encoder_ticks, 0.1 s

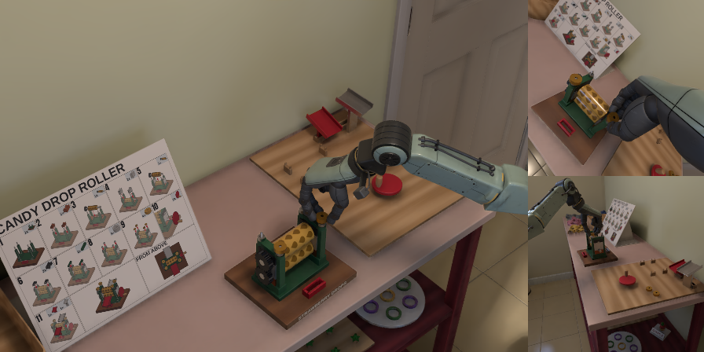R joints -39 11 104 -17 -82 25, 539 319 175, 0 0 -100, 98 19 0, 16, tips 19 39 148, 31 76 150, 7 72 149, -14 52 67. Torso joints 829. Base. Camera -197 1321 1358, 51 -56 -66, -74 -67 0
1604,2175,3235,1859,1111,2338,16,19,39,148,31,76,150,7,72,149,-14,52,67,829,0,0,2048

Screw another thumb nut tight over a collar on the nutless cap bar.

1553,2206,3189,1733,1038,2554,1,23,58,142,28,61,145,8,66,146,-14,52,67,829,0,0,2048
